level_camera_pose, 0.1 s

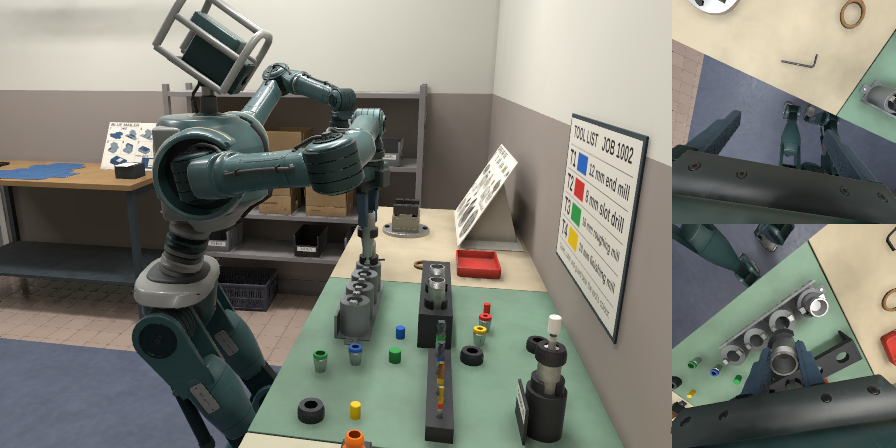R 70 311 1141, 1 100 0, 53 -1 85, 31. L 17 282 1491, 0 100 0, 3 0 -100, 110. Base. Camera 512, 0 27 96, 100 0 0
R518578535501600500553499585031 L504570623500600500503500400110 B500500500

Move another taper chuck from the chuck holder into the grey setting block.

R516581535500600500551500586000
